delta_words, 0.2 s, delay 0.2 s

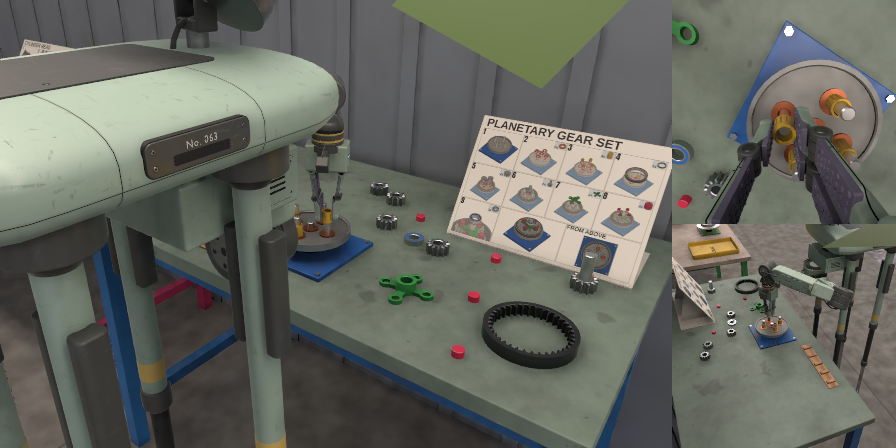R -14 491 1074, 0 100 0, -99 0 12, 20. Base. Camera 600, 0 44 90, 100 -1 0

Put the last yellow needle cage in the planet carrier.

R down 10 close 9 B500500500
